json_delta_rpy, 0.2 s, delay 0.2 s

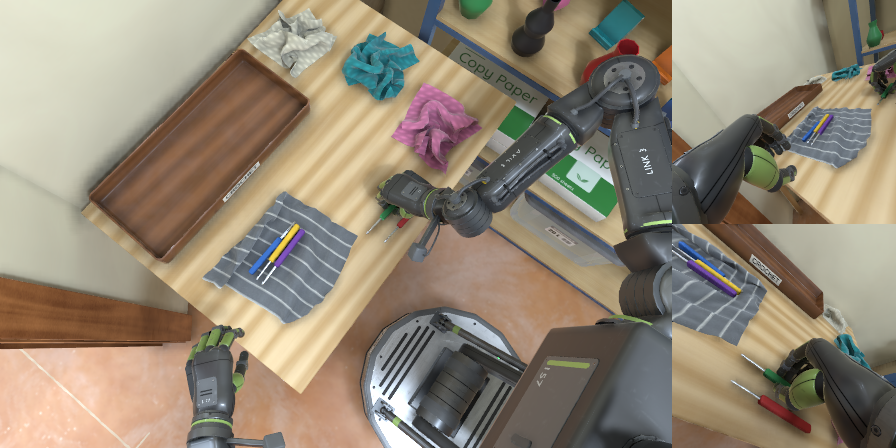R 435 -199 16, 6 -1 -100, 100 -8 6, 10, tips 16 37 123, 21 62 125, 4 62 125, -12 61 122, -27 60 109. L 500 196 110, 13 -43 -89, -76 53 -37, 24, tips 15 -27 124, 21 -66 126, 4 -67 125, -13 -67 122, -28 -69 109. Base. Camera 375 97 933, 14 -21 -97, -81 -59 1

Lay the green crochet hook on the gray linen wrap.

{"right": {"position": {"x": 0.4, "y": 0.0, "z": 11.9}, "grip": 0.00, "ring": {"ring_x": 0.7, "ring_y": -1.4, "ring_z": -0.4}}}
